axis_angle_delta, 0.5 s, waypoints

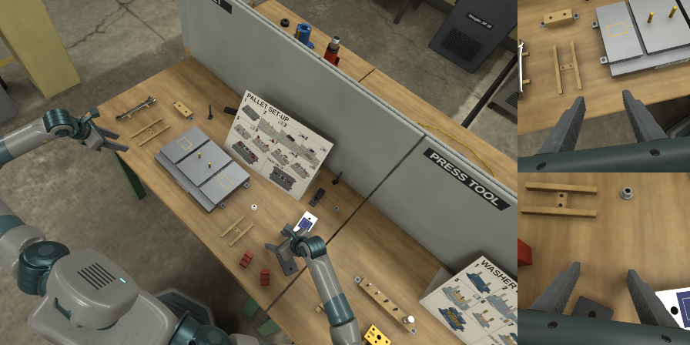R 533 -279 19, 21 45 -87, 90 -43 0, 74. L 554 414 183, 48 -23 -85, -42 -91 0, 60. Base. Camera 86 -272 1239, 49 13 -86, 42 -90 10

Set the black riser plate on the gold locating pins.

right position: -1.7 -2.4 3.6; rotation: 0.00 0.02 -1.00 6.2; gripper: 8.6
left rotation: 0.05 -0.50 0.87 0.4
